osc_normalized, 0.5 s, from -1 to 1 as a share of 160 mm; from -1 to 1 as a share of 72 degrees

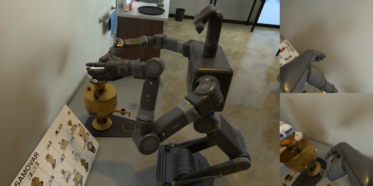R 576 -128 245, -30 77 -56, 93 37 1, 19, tips 15 23 125, 15 71 125, 6 43 74, -10 40 66, -22 39 59. L 491 242 515, 73 -64 -24, -66 -75 -1, 96, tips 15 12 123, 21 -106 124, 4 -106 125, -13 -107 122, -28 -104 102. Base. Camera 274 960 921, 6 -80 -60, -99 -12 6

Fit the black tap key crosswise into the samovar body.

[-0.038, -0.245, -0.661, 0.028, 0.011, -0.046, 0.61, 0.000, 0.000, 0.000, 0.000, 0.000, 0.000, 0.000, 0.000, 0.000, 0.000, 0.000, 0.000, 0.000, 0.000, 0.000, 0.000, -0.002, 0.000, 0.000, 0.000, 0.000, -1.00, 0.000, 0.000, 0.000, 0.000, 0.000, 0.000, 0.000, 0.000, 0.000, 0.000, 0.000, 0.000, 0.000, 0.000, 0.000, 0.000, 0.000, 0.000]
